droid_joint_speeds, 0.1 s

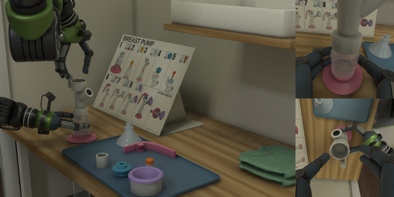R joints -43 24 83 -29 -79 -134, 534 130 1020, 0 0 -100, -100 8 0, 60, tips 0 -39 145, 12 38 146, -12 38 146. L joints 8 -4 62 92 -63 -20, 543 132 853, 92 -27 -28, -29 -96 -1, 43, tips 0 30 144, 12 -30 146, -12 -30 146. Torso joints 764. Base. Camera -460 -938 1334, 75 60 -27, 62 -79 -2

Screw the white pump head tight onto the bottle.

[0.00, 0.00, -0.03, 0.00, 0.03, 0.02, 0.52, 0.000, 0.000, 0.000, 0.000, 0.000, 0.000, 0.000, 0.000, 0.000, 0.00, 0.00, 0.00, 0.00, 0.00, 0.00, 0.77, 0.000, 0.000, 0.000, 0.000, 0.000, 0.000, 0.000, 0.000, 0.000, 0.000, 0.000, 0.000, 0.00]
